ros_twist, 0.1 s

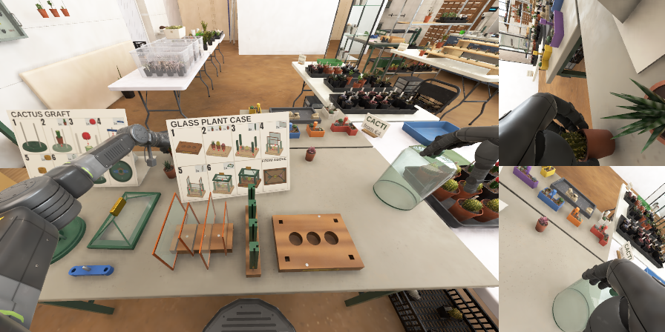R 383 -468 261, 0 0 -100, 100 0 0, 96, tips 15 -12 123, 21 106 124, 4 106 125, -13 107 122, -28 104 102. L 730 348 48, 49 29 -82, -51 86 0, 36, tips 16 -21 124, 21 -72 125, 4 -72 125, -12 -66 122, -28 -68 109. Base. Head -1 40. Camera 110 -2 536, 72 -1 -69, -1 -100 0

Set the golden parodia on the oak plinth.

right_twist: {linear: {x: 0.000, y: 0.000, z: 0.000}, angular: {x: 0.00, y: 0.00, z: 0.00}}
right_gripper: {position: 0.096}
right_thumb: {thumb_x: 0.000, thumb_y: 0.000, thumb_z: 0.000}
right_index: {index_x: 0.000, index_y: 0.000, index_z: 0.000}
right_middle: {middle_x: 0.000, middle_y: 0.000, middle_z: 0.000}
right_ring: {ring_x: 0.000, ring_y: 0.000, ring_z: 0.000}
right_little: {little_x: 0.000, little_y: 0.000, little_z: 0.000}
left_twist: {linear: {x: 0.000, y: 0.003, z: 0.184}, angular: {x: 0.00, y: 0.02, z: -0.09}}
left_gripper: {position: 0.020}
left_thumb: {thumb_x: 0.000, thumb_y: 0.000, thumb_z: 0.000}
left_index: {index_x: 0.000, index_y: 0.000, index_z: 0.000}
left_middle: {middle_x: 0.000, middle_y: 0.000, middle_z: 0.000}
left_ring: {ring_x: 0.000, ring_y: 0.000, ring_z: 0.000}
left_little: {little_x: 0.000, little_y: 0.000, little_z: 0.000}
cmd_vel: {linear: {x: 0.000, y: 0.000}, angular: {z: 0.00}}
head: {pan: 0.00, tilt: 0.00}
